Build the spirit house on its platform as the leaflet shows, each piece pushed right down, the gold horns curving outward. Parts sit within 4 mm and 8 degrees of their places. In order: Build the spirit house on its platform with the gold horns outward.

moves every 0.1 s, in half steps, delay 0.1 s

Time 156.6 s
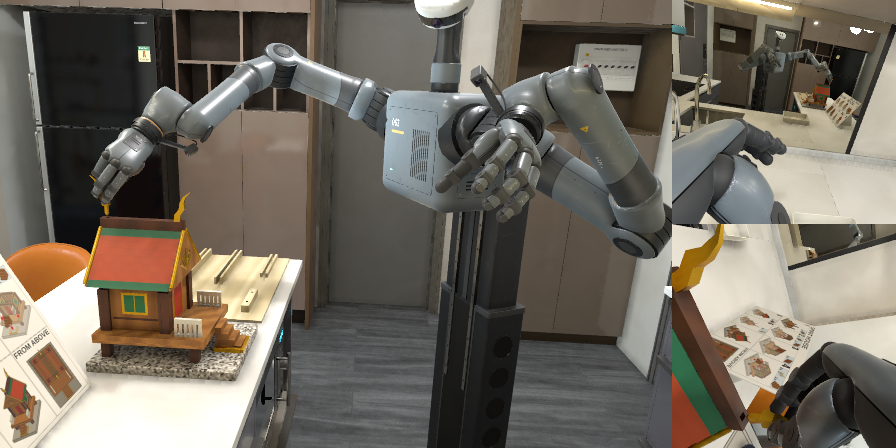C516 R385565514440580499500499400005t517535623i524557625m506556624r486542557e462500608 L540539420429566475478512597096t517513622i529394623m506393625r482393621e636565479

R500508500500500500500
R500508500
R500508500
R500508500
Rt506533484i498480491
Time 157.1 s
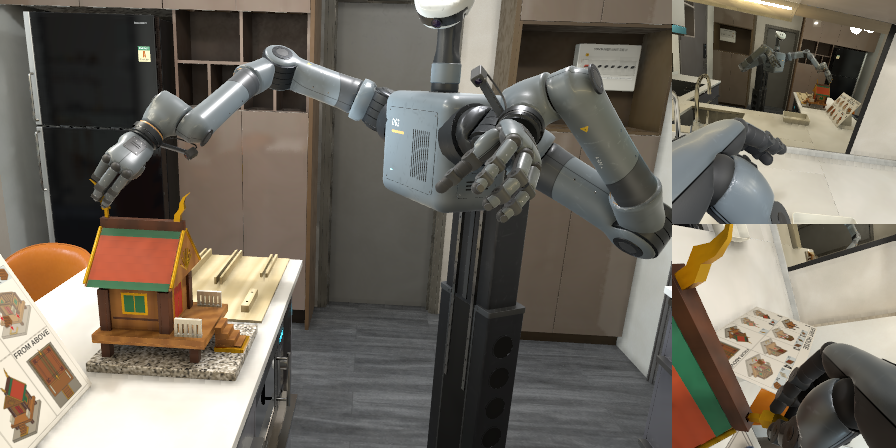C516 R385567514440580498501499400005t517535623i524557625m506556624r486542557e462501608 L540539420429566475478512597096t517513622i529394623m506393625r482393621e636565479

hold
hold
R500508500
R500514500
R499522502501500498500
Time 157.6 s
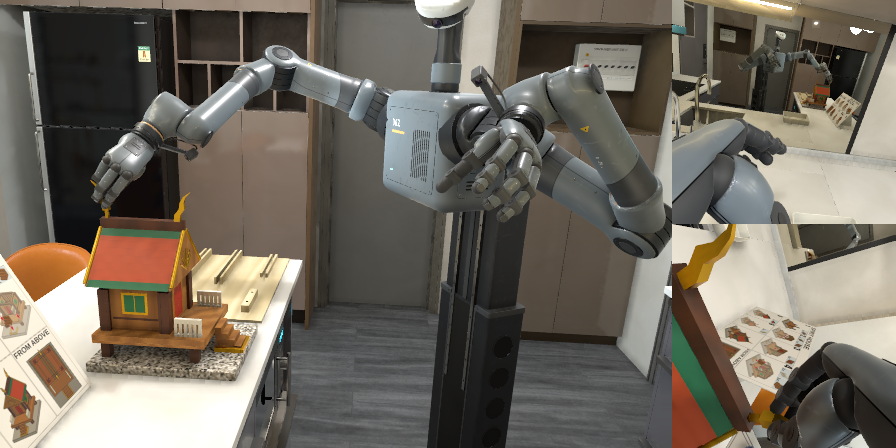C516 R385567514440580498501498400005t517535623i524557625m506556624r486542557e462501608 L540539420429566475478512597096t517513622i529394623m506393625r482393621e636565479

R500526500
R498530499
R498534501503500497500
R498534501
R498532501
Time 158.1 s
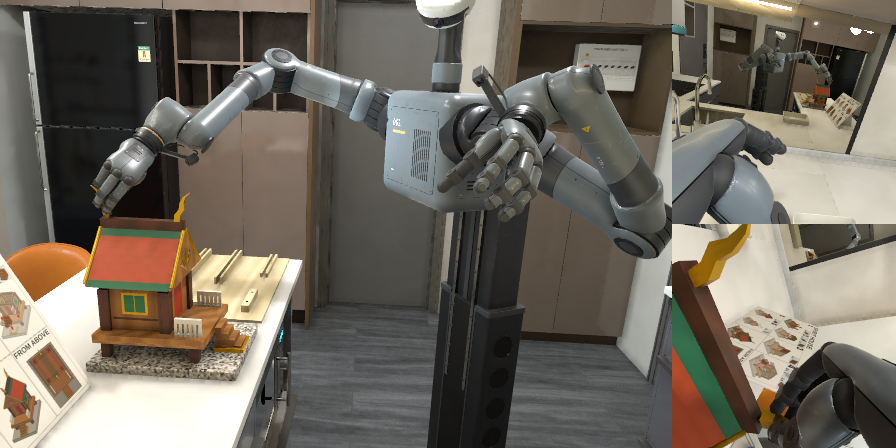C516 R386571514440580498501499400005t516535623i524557625m506556624r486542557e461503607 L540539420429566475478512597096t517513622i529394623m506393625r482393621e636565479

R499526502
R499524502
R498520501501502496500
R498514501
R498510501
